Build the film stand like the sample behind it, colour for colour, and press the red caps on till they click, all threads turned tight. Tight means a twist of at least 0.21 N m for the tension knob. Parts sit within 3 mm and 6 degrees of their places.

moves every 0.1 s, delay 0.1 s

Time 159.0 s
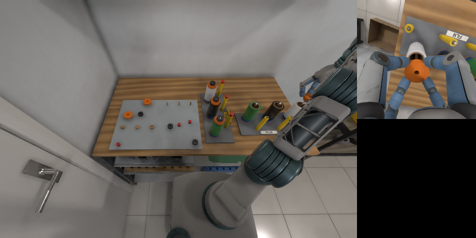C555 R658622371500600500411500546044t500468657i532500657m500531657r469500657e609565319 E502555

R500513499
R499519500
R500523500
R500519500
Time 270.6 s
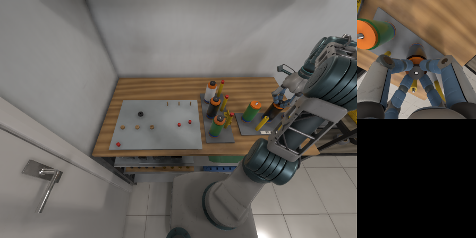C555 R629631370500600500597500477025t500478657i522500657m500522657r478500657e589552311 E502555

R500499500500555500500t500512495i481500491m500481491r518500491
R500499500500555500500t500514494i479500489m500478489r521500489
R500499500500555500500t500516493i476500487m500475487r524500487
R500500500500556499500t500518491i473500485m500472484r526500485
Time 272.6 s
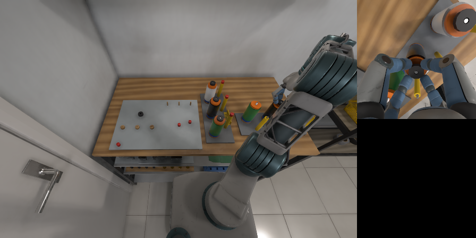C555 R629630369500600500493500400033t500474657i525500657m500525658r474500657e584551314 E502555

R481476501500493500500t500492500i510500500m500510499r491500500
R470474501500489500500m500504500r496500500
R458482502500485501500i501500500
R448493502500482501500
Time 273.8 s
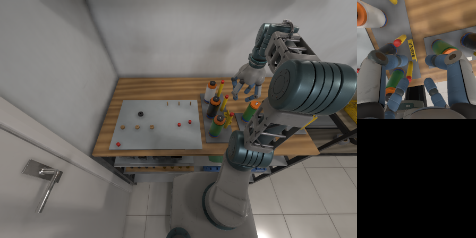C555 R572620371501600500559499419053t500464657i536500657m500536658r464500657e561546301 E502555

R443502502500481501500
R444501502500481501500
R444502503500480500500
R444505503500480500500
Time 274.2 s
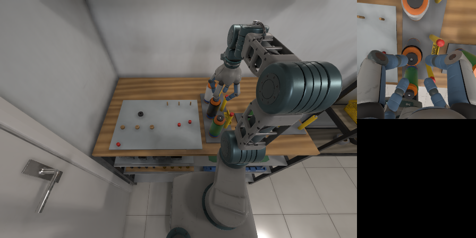C555 R552621372500600500577500436053t500464657i536500657m500536658r464500657e555546300 E502555

R445509502500481501500
R446512502500481501500e487500513
R447515502500481501500e485501516
R446517503500481500500e481502518
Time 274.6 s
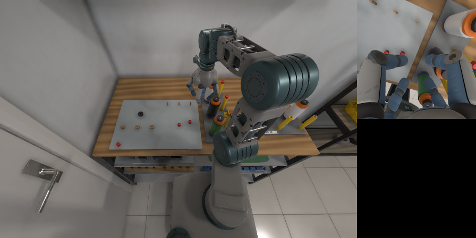C555 R525625373500600500594499465053t500464657i536500657m500536658r464500657e548546305 E502555

R446518502500482500500
R447519502500482501500
R448518502500481501500
R448518502501481501500
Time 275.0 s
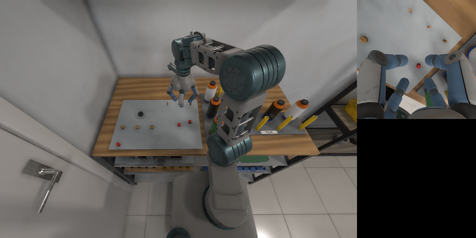C555 R505632373501600499599499487053t500464657i536500657m500536658r464500657e538547313 E502555

R447518502501482501500
R447518502500482501500
R447518503500481500500
R447519503501481500500
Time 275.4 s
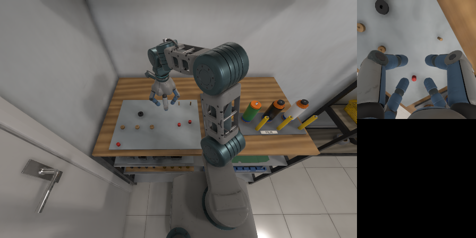C555 R480640374500600499598500518053t500464657i536500657m500536658r464500657e524550321 E502555

R447518502501482501500
R448518502500482501500
R452517502500483501500
R457515502501485501500
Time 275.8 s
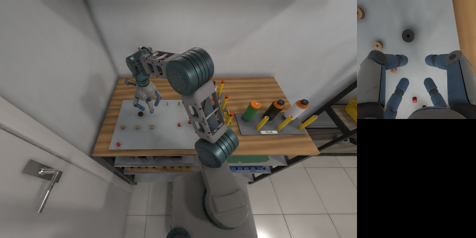C555 R458648375501600499590500544053t500464657i536500657m500536658r464500657e508557327 E502555

R466511501501488501500
R476508501500491500500
R487505501
R496501501501499501500
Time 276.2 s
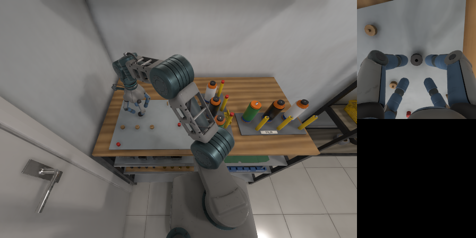C555 R446652375501600500582500557053t500464657i536500657m500536658r464500657e496563330 E502555

R501499501501500501500
R501499500
hold
hold
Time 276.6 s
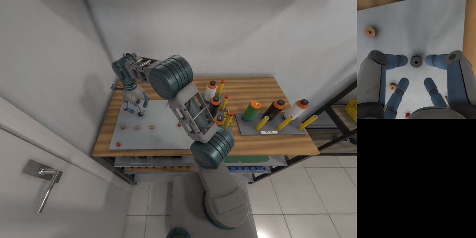C555 R444653375500600500581500558053t500464657i536500657m500536658r464500657e495564330 E502555

R501510500t500504500i495500500m500494500r505500500
R500521500
R500524500t500504500i495500500r505500500
R500519500t500504500i495500500m500494500r505500500
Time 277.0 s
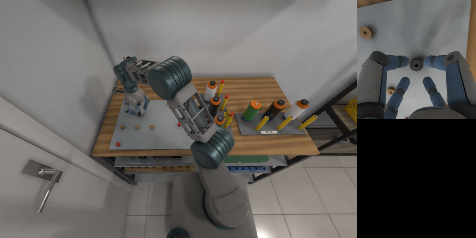C555 R444658375500600500581500558045t500467657i532500657m500532658r468500657e495565331 E502555

R500513500t500504500i495500500m500494500r505500500
R501509500t500504500i495500500r505500500
R500505500t500504500i495500500m500494500r505500500
R500502500t500504500i495500500m500494500r505500500
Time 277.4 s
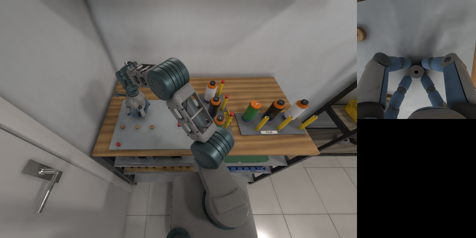C555 R444664375500600500581500558035t500472657i527500657m500526658r473500657e493567332 E502555

R500501500t500504500i495500500m500494500r505500500
Rt500504500i495500500m500494500r505500500
Rt500502499i496500498m500496498r504500498
Rt500507496i488500494m500487493r512500494
Rt500512494i480500489m500479488r520500489
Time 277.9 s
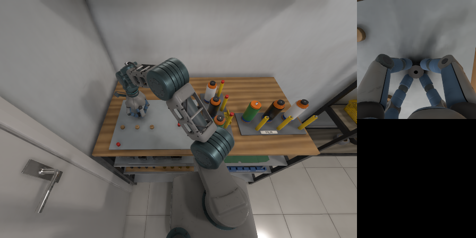C555 R444664375500600500581500558028t500475658i524500658m500522659r477500658e493567332 E502555

Rt500514493i478500488m500477487r522500488
R500498500t500513494
R501493500r521500489
R503485499500498500500
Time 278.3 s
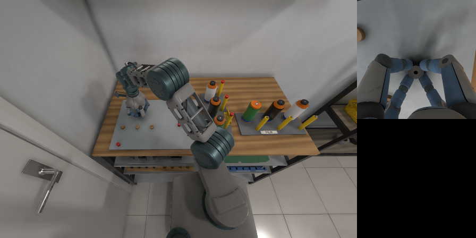C555 R444664375500600500581500558025t500476656i522500657m500520657r478500657e493567332 E502555

R510475499500494500500
R519468499500489500500
R533469499500480500500
R544474498499473500500
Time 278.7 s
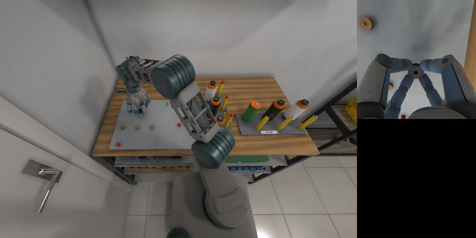C555 R448654375500600501576500565025t500476656i522500657m500520657r478500657e498562330 E502555

R551478497499469500500
R553480497500468499500e546485490
R553481497500468499500e545487489
R553482497499468500500
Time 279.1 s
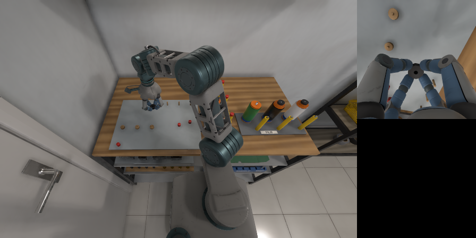C555 R468645374500600501542499591025t500476656i522500657m500520657r478500657e516555326 E502555

R552482497499468500500
R553482497499468499500
R553481498500468499500
R553482497500467499500
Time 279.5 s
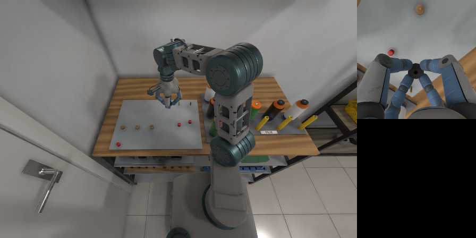C555 R491637373499600500497500600025t500476656i522500657m500520657r478500657e534550320 E502555

R553482497500467499500
R553481497499468499500
R552481498499468500500
R552482498499468500500
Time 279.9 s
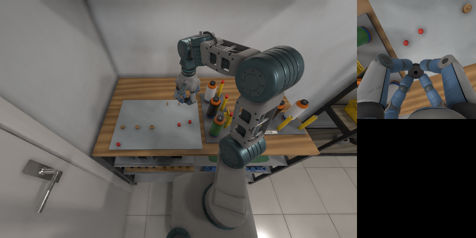C555 R513629372500600501451499587025t500476656i522500657m500520657r478500657e549547312 E502555

R553483497500467499500
R553484497500467499500
R554488497500467499500
R555493498500466499500
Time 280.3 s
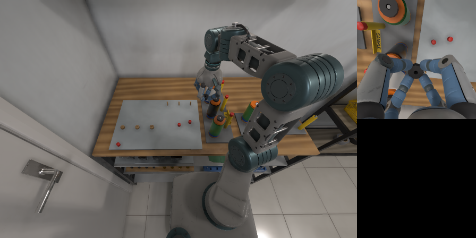C555 R535622371499600500417499555025t500476656i522500657m500520657r478500657e561546304 E502555

R555497497500466499500
R555499497500466500500
R556500497500466500500
R556500497500465499500
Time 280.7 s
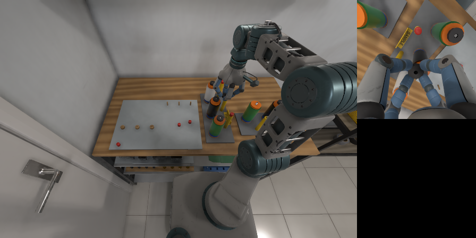C555 R559620370499600500400499509025t500476656i522500657m500520657r478500657e569546299 E502555

R555501497500465499500
R554501498500466499500
R551504498500469499500
R545507497500472500500
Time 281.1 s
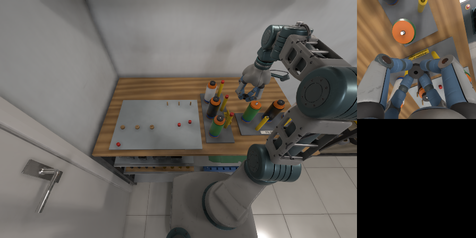C555 R582620369500600500408499460025t500476656i522500657m500520657r478500657e577547298 E502555

R534509498501478500500
R524509499501485499500
R512506500500492499500
hold
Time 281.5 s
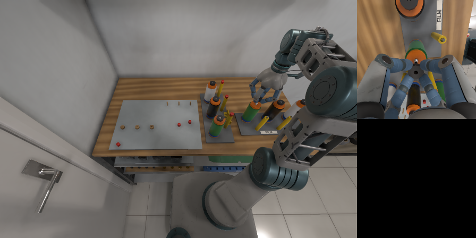C555 R598624369500600500426500433025t500476656i522500657m500520657r478500657e582548299 E502555

R500500500
hold
hold
hold
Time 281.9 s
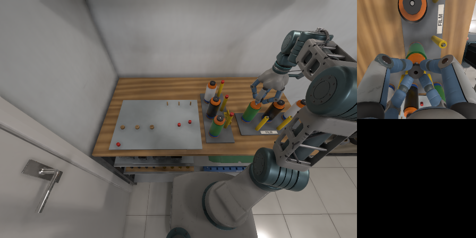C555 R599624369500600500428500431025t500476656i522500657m500520657r478500657e583548299 E502555

hold
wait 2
R500503500500493500500
R500507499500485500500
R500512499500482500500
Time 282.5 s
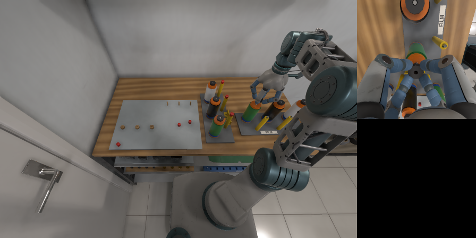C555 R599625369500600500433500426025t500476656i522500657m500520657r478500657e583548299 E502555

R500514499500484500500
R500510500500490500500
hold
hold
